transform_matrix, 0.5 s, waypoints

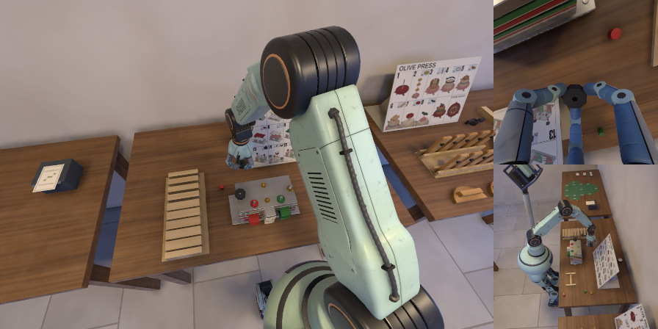R 497 139 74, 1 1 -100, 76 65 2, 30, tips 0 -24 146, 20 10 146, -20 12 146. Base. Head -10 56. Camera 39 198 754, 55 -10 -83, -17 -98 0
matrix: -0.648 0.761 0.013 0.497 0.762 0.648 0.009 0.139 -0.001 0.016 -1.000 0.074; gripper: 0.030; thumb: 0.000 -0.024 0.146; index: 0.020 0.010 0.146; middle: -0.020 0.012 0.146
base: 0.000 0.000 0.000
head: -0.175 0.979

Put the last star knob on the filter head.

matrix: -0.648 0.762 0.008 0.384 0.762 0.648 0.007 0.024 0.000 0.010 -1.000 0.178; gripper: 0.016; thumb: 0.000 -0.011 0.141; index: 0.003 0.002 0.137; middle: -0.002 0.001 0.136
